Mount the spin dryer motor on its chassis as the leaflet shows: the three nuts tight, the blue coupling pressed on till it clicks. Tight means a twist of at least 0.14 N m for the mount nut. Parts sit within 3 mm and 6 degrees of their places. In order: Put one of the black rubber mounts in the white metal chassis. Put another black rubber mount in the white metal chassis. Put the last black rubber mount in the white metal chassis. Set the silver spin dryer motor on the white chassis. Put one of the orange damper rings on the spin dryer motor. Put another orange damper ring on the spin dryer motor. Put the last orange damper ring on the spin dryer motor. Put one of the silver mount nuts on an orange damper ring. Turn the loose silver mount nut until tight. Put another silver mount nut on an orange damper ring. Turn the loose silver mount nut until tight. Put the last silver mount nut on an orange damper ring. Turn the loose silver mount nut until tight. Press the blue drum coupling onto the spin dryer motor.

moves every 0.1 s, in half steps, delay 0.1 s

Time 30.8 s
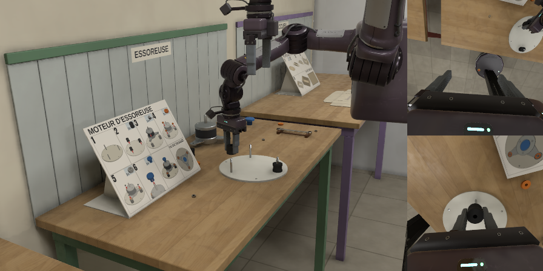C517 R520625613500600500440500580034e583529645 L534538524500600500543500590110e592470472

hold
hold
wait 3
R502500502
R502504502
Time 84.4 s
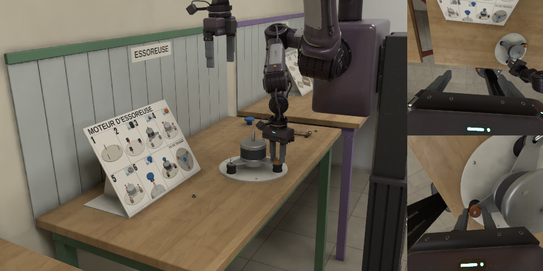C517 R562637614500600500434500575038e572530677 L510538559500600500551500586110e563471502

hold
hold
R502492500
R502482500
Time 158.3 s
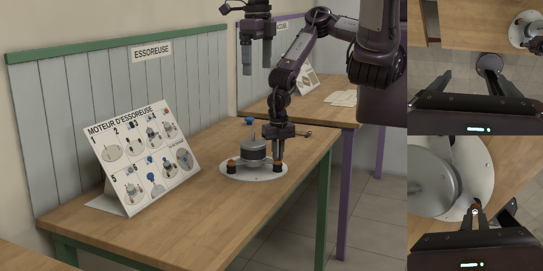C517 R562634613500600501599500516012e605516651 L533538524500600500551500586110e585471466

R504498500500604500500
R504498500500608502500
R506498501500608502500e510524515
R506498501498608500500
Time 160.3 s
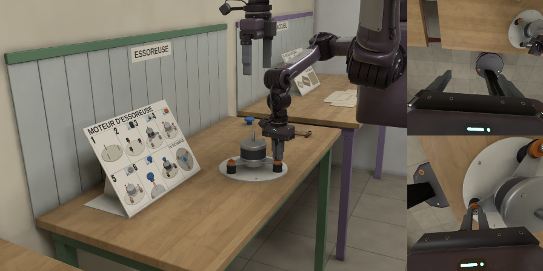C517 R563634614500600501433500574012e613539660 L533538524500600500551500586110e585471466

R502498496500606502500e500498500
R502498496498598502500e496492498
R502498498498582500500
R502498498500548500500
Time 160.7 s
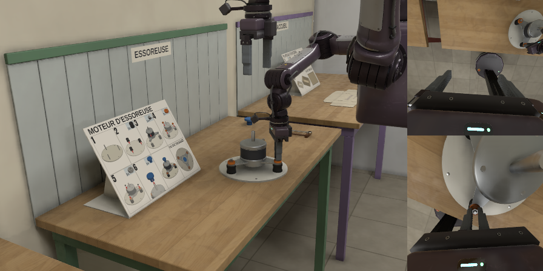C517 R563634614500600501503499600012e612537660 L533538524500600500551500586110e585471466

R502498498500518500500
hold
hold
R502498498500498500514
R502498498500498500509
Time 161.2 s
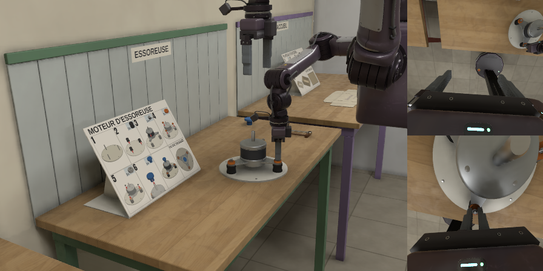C517 R563634614500600501518499598012e612539660 L533538524500600500551500586110e585471466

hold
hold
R502498500500494500500
R502498502500464500500
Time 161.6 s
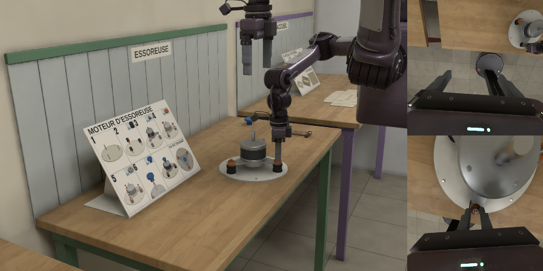C517 R563634613500600501516499599021e612539660 L533538524500600500551500586110e585471466

R502498502500432500500
R502498500500408500500e494478495
R502500500500396500500
R502498500500392500500e492472495
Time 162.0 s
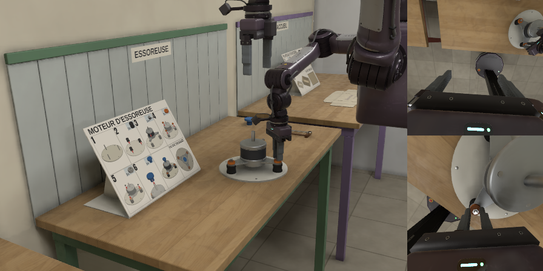C517 R563634614500600501461499592021e612536660 L533538524500600500551500586110e585471466

R504498500500392500500
R502498500500392500500
R502500498500392500500e489472489
R502500500500392500500
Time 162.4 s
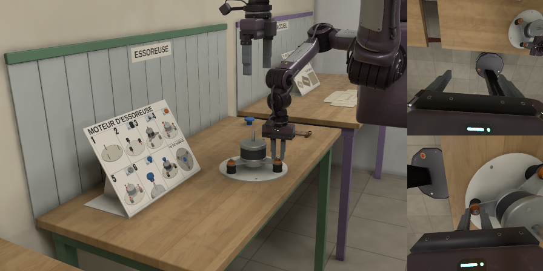C517 R563634613500600500406500534021e610530658 L533538524500600500551500586110e585471466

R504498500500390500500
R504498500500390500500e490470485
R502498500500392500500
R502498500500392500500
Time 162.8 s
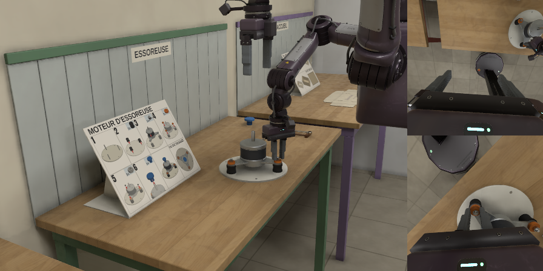C517 R563634614500600501412500452021e608524656 L533538524500600500551500586110e585471466

R502498500500392500500
R502500500500392500500
R502498500500392500500e493486489
R502498500500392500500e498498498
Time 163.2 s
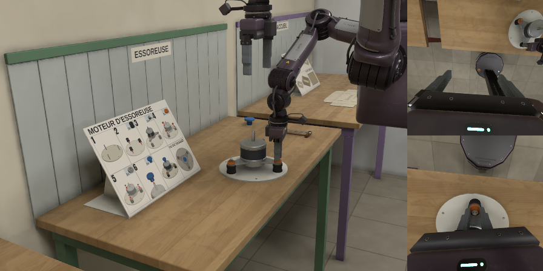C517 R563634613500600500476501403021e606518652 L533538524500600500551500586110e585471466

R504500500500392500500e498498498
R504500500500392500500e500504502
R502498500500392500500e500504502
R502498500500392500500e500502500
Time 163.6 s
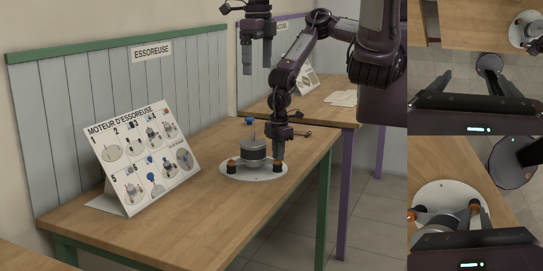C517 R563634613500600500556500417021e606517652 L533538524500600500551500586110e585471466

R502498500500392500500e500504500
R502498500500392500500e498498498
R502500502500392500500e500504502
R502500500500400500500
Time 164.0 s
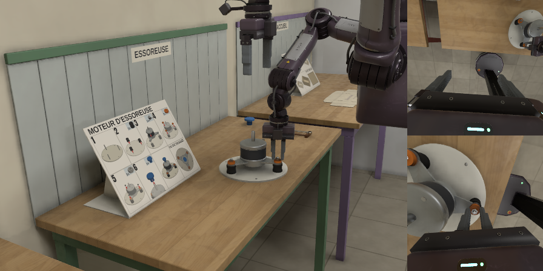C517 R563634613500600501599500485021e606517652 L533538524500600500551500586110e585471466

R504500500500416500500
R502498500500452500500
R502498500500484500500
hold
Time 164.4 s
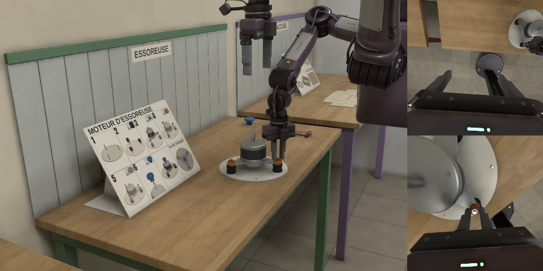C517 R563634613500600500594500534021e605515651 L533538524500600500551500586110e585471466

R504498500500500500479
hold
hold
hold
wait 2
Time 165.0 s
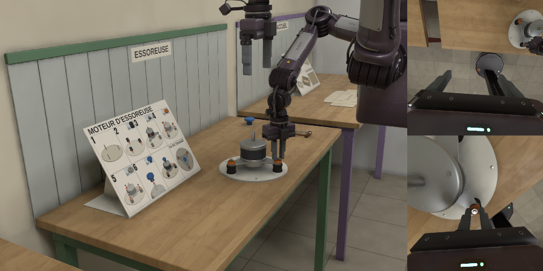C517 R563634613500600500594500535013e605515651 L533538524500600500551500586110e585471466

R504500500500506500500
R504500500500536500500
R504500500500570500500
R504500500500592500500
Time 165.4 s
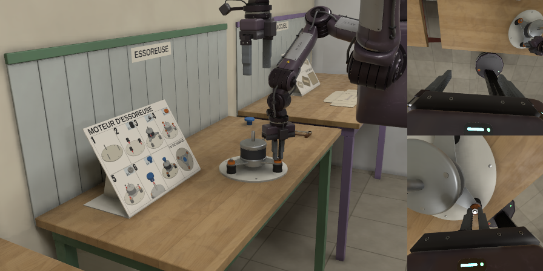C517 R562634613500600500597500524012e606516651 L533538524500600500551500586110e585471466

R504500500500604500500
R504500500500608500500
R506500501500608502500
R506500501500610502500
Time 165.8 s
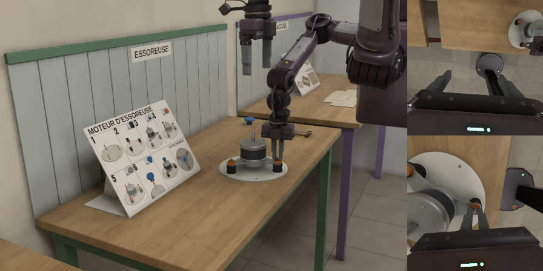C517 R562634613500600501587500450012e607523655 L533538524500600500551500586110e585471466

R506500501500608500500
R506500501498608500500
R508500499498610500500e507528507
R508500499500608500500e504524502
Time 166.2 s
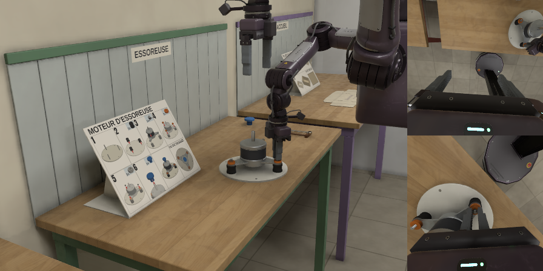C517 R562634614500600500521501402012e610530658 L533538524500600500551500586110e585471466

R508500499500608500500e503524506
R508500497500608500500
R506500497498608500500
R506500497498608500500
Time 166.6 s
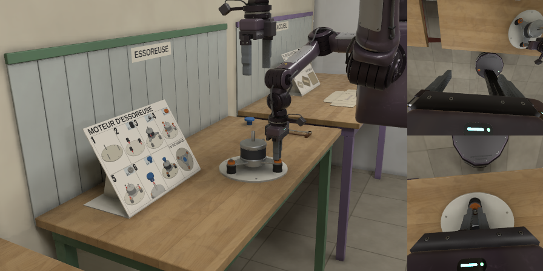C517 R562634614499600501441500419012e612535660 L533538524500600500551500586110e585471466

R506500497498608500500e500508500
R506500497498608500500e496496498
R507500495498608500500
R505500494498608500500e500502500
